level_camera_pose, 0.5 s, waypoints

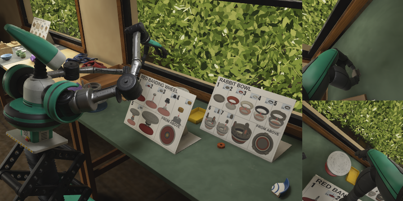R -23 561 1581, 1 100 1, 74 -1 67, 96, tips 15 -22 117, 21 117 119, 4 116 119, -13 117 115, -29 114 95. L -152 891 1873, -18 97 15, -62 1 -78, 9, tips 15 -30 124, 15 -63 125, 7 -45 62, -10 -43 56, -22 -42 51. Base. Camera 1713, -3 45 89, 100 6 0
R494640645501600501574499567096t500500500i500500500m500500500r500500500l500500500 L462723718482597515438501422009t500500500i500500500m500500500r500500500l500500500 B500500500

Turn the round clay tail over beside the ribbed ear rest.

Rt499500499i501503497r500500501 L462723718482597516438501422019t500507500i500491500m500500502r500501501l501501500 B499500500
